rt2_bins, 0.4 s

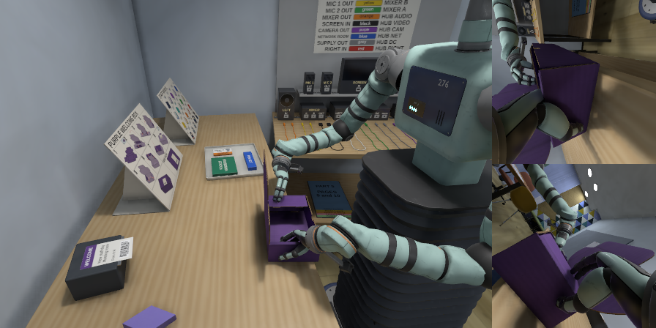R 441 -84 64, 35 52 -78, 8 81 58, 45, tips 13 11 104, 18 69 105, 3 68 105. L 464 113 20, 70 3 -71, 5 99 9, 3, tips 9 -30 103, 16 -46 104, 2 -47 103. Base. Camera 601 625 590, -8 -87 -48, -100 10 -2

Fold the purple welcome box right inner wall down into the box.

0 131 131 117 79 96 114 116 128 128 129 129 128 128 128 128 128 128 128 128 128 128 128 255 128 128 128 128 128 128 128 128 128 128 128 128
